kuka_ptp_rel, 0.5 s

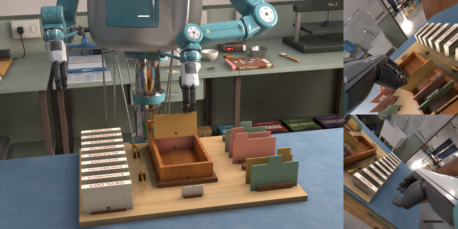R joints 11 12 -23 111 17 -78 -1, 422 -111 242, 0 0 -100, 87 49 0, 25, tips 15 27 125, 21 66 125, 4 67 125. L joints -1 42 -34 118 -1 -76 75, 358 273 178, 1 -5 -100, -90 -44 1, 0, tips 16 -40 124, 21 -53 124, 4 -53 123. Torso joints 580. Base. Camera 1687 703 690, -88 -32 -36, -33 94 -3

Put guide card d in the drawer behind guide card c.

R: GRIP(25.2)
L: PTP_REL {A1 -0.23, A2 -0.34, A3 -0.26, A4 -1.17, A5 -0.44, A6 1.23, A7 0.04}
L: GRIP(0.6)
